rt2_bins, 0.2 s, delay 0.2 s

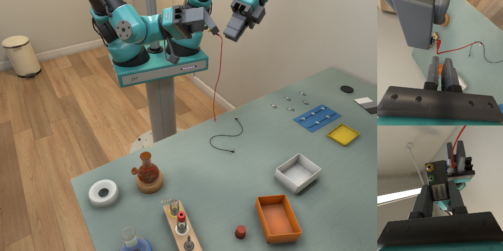R 615 -17 402, 59 76 28, -40 57 -72, 31. L 670 48 370, 27 -67 -69, -43 56 -71, 10. Camera 1284 -323 659, -70 27 -66, 37 93 -1

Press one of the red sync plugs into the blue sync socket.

0 128 128 128 128 128 128 253 123 119 125 128 128 128 228
